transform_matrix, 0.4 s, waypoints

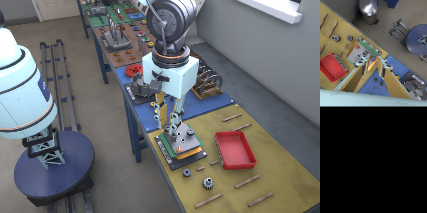R 540 -556 90, 0 0 -100, -49 87 0, 28. Camera 344 -944 584, 29 66 -69, 92 -40 0
matrix: -0.873 -0.489 -0.001 0.540 -0.489 0.873 -0.002 -0.556 0.002 -0.001 -1.000 0.090; gripper: 0.028

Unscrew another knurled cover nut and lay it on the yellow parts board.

matrix: -0.799 -0.601 0.000 0.540 -0.601 0.799 -0.003 -0.556 0.002 -0.002 -1.000 0.091; gripper: 0.020
